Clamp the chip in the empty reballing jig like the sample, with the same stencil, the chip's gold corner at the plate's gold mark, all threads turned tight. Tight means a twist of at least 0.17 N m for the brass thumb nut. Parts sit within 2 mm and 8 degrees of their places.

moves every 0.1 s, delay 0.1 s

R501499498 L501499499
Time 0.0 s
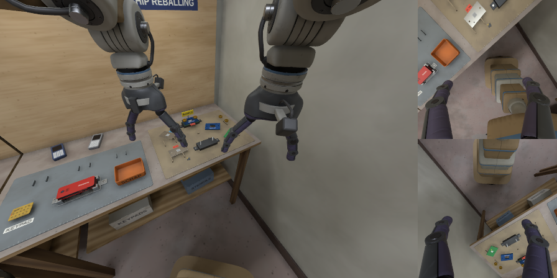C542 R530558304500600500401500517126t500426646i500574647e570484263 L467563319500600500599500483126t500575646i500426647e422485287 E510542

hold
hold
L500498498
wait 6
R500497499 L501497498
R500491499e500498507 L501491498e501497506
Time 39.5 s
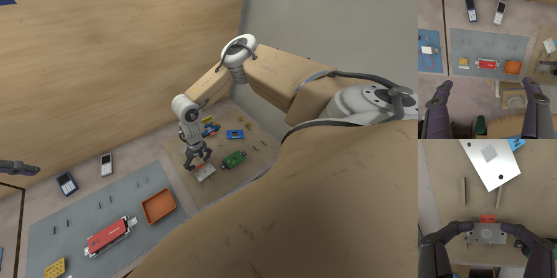C555 R492646318507599491580500560043t500470630i500530631e525545345 L408558261500600500575500567126t500575646i500426647e400487208 E458554

R502502499
R502505498
R502508498
R502509498
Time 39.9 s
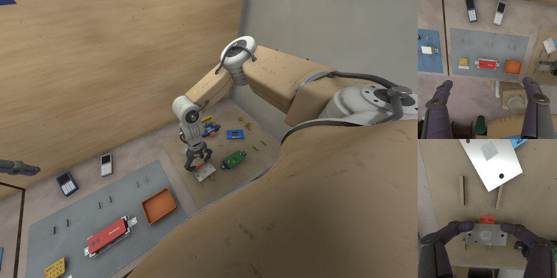C555 R492648318507599491579500561043t500470630i500529631e525546345 L408558261500600500575500567126t500575646i500426647e400487208 E458554

R501509498
R500506499
R501503499t500507500i500495500
hold
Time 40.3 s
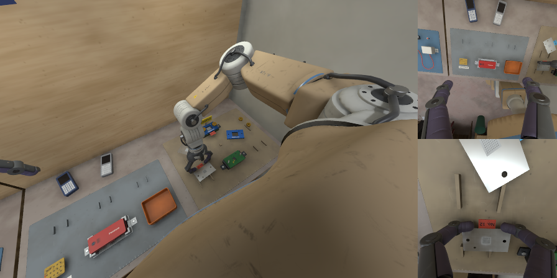C555 R493652317507599491579500561043t500470630i500530630e525549344 L408558261500600500575500567126t500575646i500426647e400487208 E458554

R501501500
Ri500495500
hold
Rt500502500i500495500
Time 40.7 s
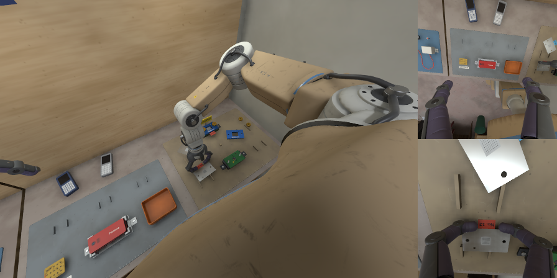C555 R493652318507599491579500561032t500476630i500525630e525549344 L408558261500600500575500567126t500575646i500426647e400487208 E458554

Rt500497500
Ri500496501
Ri500496501
Ri500496501
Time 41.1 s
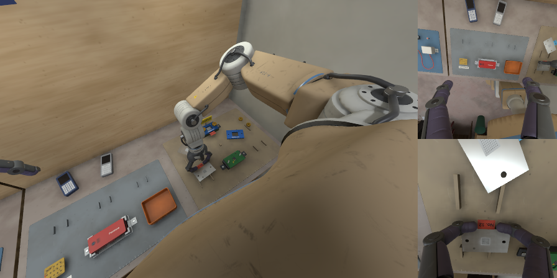C555 R493652318507599491579499561030t500475629i500522630e525549344 L408558261500600500575500567126t500575646i500426647e400487208 E458554

Ri500496501
Ri500496501
Ri500496501
Rt500501501i500500501
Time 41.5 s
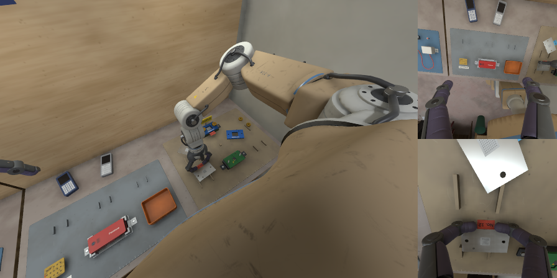C555 R493652318507599492579500561027t500475629i500518630e525549344 L408558261500600500575500567126t500575646i500426647e400487208 E458554

Rt500504500i500496499
Rt500507499i500492497
Rt500509497i500488494
Rt500506498i500492496
Rt500503500i500495499
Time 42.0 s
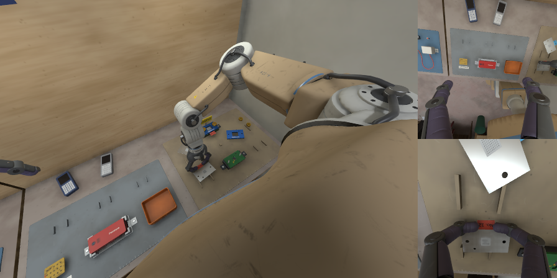C555 R492652318507599491579500561022t500478629i500517630e525549344 L408558261500600500575500567126t500575646i500426647e400487208 E458554

Ri500496499
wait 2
R501498499
R501494499
R502485499500501500500
R503477499501505500500
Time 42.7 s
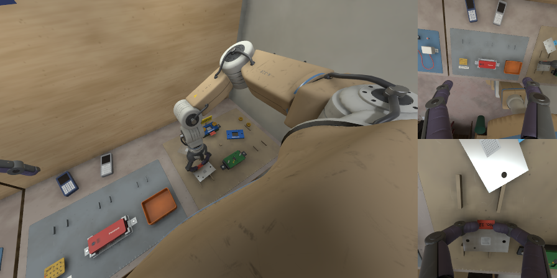C555 R493650317507599491580500561022t500478630i500517630e525549344 L408558261500600500575500567126t500575646i500426647e400487208 E458554

R508474499502516499500
R514477499502528498500
R520484499503540497500
R524492499504548496500
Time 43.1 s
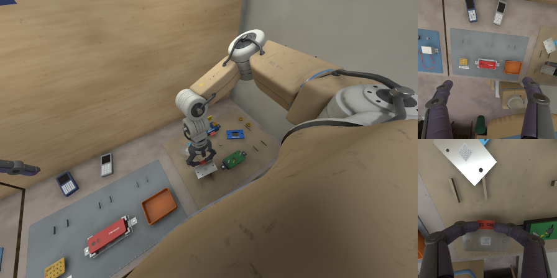C555 R497641317506600492594497533022t500478630i500517630e530544347 L408558261500600500575500567126t500575646i500426647e400487208 E458554

R526497499504552497500e521503505
R526499498504553497500e521502505
R526499498504554497500
R525499499504553498500
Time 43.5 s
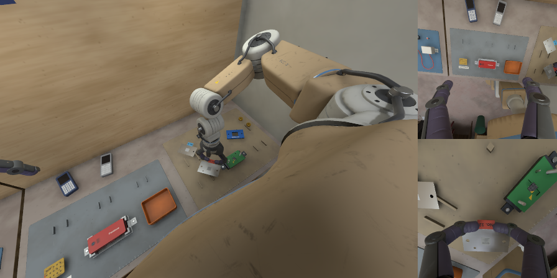C555 R508640317505600494590493457022t500478630i500517630e539544350 L408558261500600500575500567126t500575646i500426647e400487208 E458554

R525498499504553498500
R526499499503553498500
R525499499503553498500e523501501
R525499498503552499500e523500500
